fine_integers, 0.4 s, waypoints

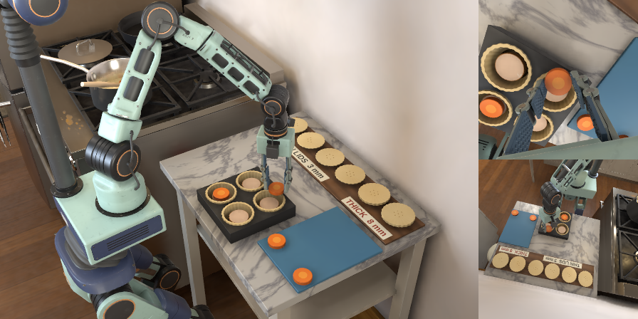R 439 -150 887, 1 -1 -100, 65 -76 1, 46. Base. Camera -293 -1140 1941, 41 67 -62, 83 -55 -4
43861,-14950,88738,29352,10854,98,4567,0,0,0

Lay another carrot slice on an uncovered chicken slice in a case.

41413,-7111,88817,29406,10885,36,4355,4,-7,0
